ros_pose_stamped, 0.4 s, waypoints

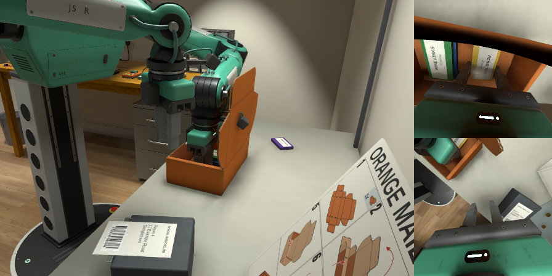R 627 -163 972, -2 0 -100, 96 -27 -2, 30. L 591 9 816, 0 -1 -100, 24 -97 1, 54. Base. Camera 1009 -572 1213, -53 75 -39, 81 59 3
right_pose: {position: {x: 0.6270, y: -0.1634, z: 0.9720}, orientation: {x: -0.798, y: -0.602, z: 0.006, w: 0.007}}
right_gripper: {position: 0.0304}
left_pose: {position: {x: 0.5910, y: 0.0089, z: 0.8159}, orientation: {x: 0.993, y: 0.120, z: -0.002, w: 0.004}}
left_gripper: {position: 0.0539}
base: {forward: 0.0000, left: 0.0000, turn_left: 0.000}

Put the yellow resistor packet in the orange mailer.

right_pose: {position: {x: 0.6271, y: -0.1633, z: 0.9721}, orientation: {x: -0.798, y: -0.602, z: 0.006, w: 0.006}}
left_pose: {position: {x: 0.5910, y: 0.0088, z: 0.8159}, orientation: {x: 0.993, y: 0.120, z: -0.002, w: 0.004}}
left_gripper: {position: 0.0649}
